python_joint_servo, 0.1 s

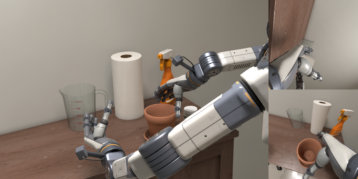R joints -10 60 -13 124 15 -64 104, 423 -288 916, 35 32 -88, 66 -76 -2, 96, tips 14 -32 111, 21 129 108, 4 126 112, -12 125 109, -29 119 91. L joints 54 20 -99 57 61 44 155, 551 -50 1002, 17 -76 62, -77 29 56, 96, tips 15 10 124, 21 -102 125, 4 -103 125, -12 -104 122, -28 -102 103. Torso joints 640. Camera 58 988 1534, 32 -87 -38, -94 -32 -5
right.servo_j([-0.173, 1.044, -0.223, 2.164, 0.253, -1.109, 1.806])
right.gripper.move(0.096)
right.move_thumb(0.014, -0.032, 0.111)
right.move_index(0.021, 0.129, 0.108)
right.move_middle(0.004, 0.126, 0.112)
right.move_ring(-0.012, 0.125, 0.109)
right.move_little(-0.029, 0.119, 0.091)
left.servo_j([0.950, 0.350, -1.731, 0.997, 1.057, 0.775, 2.699])
left.gripper.move(0.096)
left.move_thumb(0.015, 0.010, 0.124)
left.move_index(0.021, -0.102, 0.125)
left.move_middle(0.004, -0.103, 0.125)
left.move_ring(-0.012, -0.104, 0.122)
left.move_little(-0.028, -0.102, 0.103)
torso.move(0.640)

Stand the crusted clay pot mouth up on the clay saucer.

right.servo_j([-0.367, 1.197, -0.013, 2.262, 0.368, -1.089, 1.862])
right.move_thumb(0.015, -0.031, 0.112)
right.move_index(0.021, 0.124, 0.112)
right.move_ring(-0.012, 0.126, 0.109)
right.move_little(-0.030, 0.121, 0.088)
left.move_index(0.021, -0.103, 0.126)
left.move_ring(-0.012, -0.104, 0.121)
